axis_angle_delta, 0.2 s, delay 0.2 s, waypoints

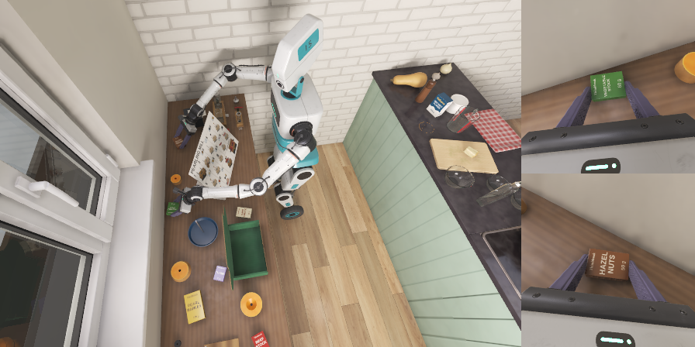R 731 -147 19, 62 23 -75, 36 -93 0, 84. L 765 316 22, 64 -13 -76, -20 -98 -1, 70. Base. Camera 398 909 1306, -10 -49 -87, -98 19 0

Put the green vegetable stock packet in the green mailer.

right position: -1.0 0.2 6.0; rotation: -0.59 0.61 -0.53 0.3; gripper: 8.2
left position: -1.6 2.3 5.0; rotation: -0.15 0.79 0.59 0.5; gripper: 6.8
base: -0.1 0.0 0.0
